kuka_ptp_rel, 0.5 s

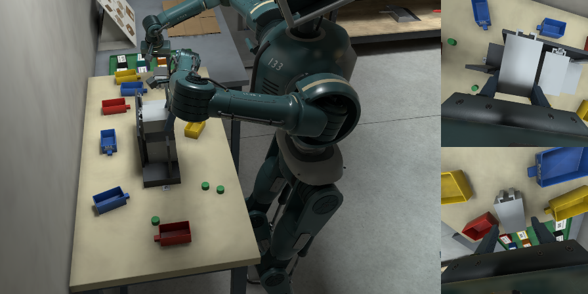R joints 93 80 -111 89 -104 76 -69, 399 -559 953, -4 -25 -97, 99 -14 0, 68. L joints 105 1 -104 102 82 -77 -78, 401 -76 1055, 34 0 -94, -1 -100 0, 55. Torso joints 479. Base. Camera 431 971 1875, -14 -73 -67, -98 18 0

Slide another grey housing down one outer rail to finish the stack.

R: PTP_REL {A1 1.33, A2 -1.05, A3 -5.34, A4 -0.41, A5 0.38, A6 -3.67, A7 1.91}
L: PTP_REL {A1 -1.51, A2 -0.47, A3 -1.54, A4 -0.10, A5 -1.86, A6 1.11, A7 0.94}
L: GRIP(45.6)
